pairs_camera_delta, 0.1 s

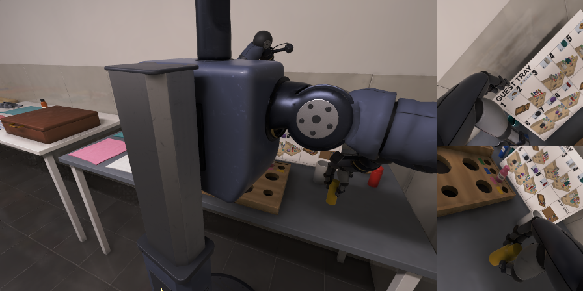R 379 141 682, 2 90 43, -9 -43 90, 22, tips 15 26 124, 24 64 126, 6 63 125, -10 41 56, -22 41 51. L 248 -262 952, 2 90 43, -61 35 -71, 96, tips 15 12 123, 21 -106 124, 4 -106 125, -13 -107 122, -28 -104 102. Base. Camera 534, -2 -90 -43

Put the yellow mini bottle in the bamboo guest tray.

R: position x=-7 y=-23 z=+11 rotation rx=+0.0 ry=+0.9 rz=+0.4 grip=-15 thumb thumb_x=+2 thumb_y=+18 thumb_z=-5 index index_x=-1 index_y=-9 index_z=-3 middle middle_x=+0 middle_y=-7 middle_z=-3 ring ring_x=-1 ring_y=+2 ring_z=-1 little little_x=+0 little_y=+0 little_z=+0 | base forward=+0 left=+0 turn_left=+0.0
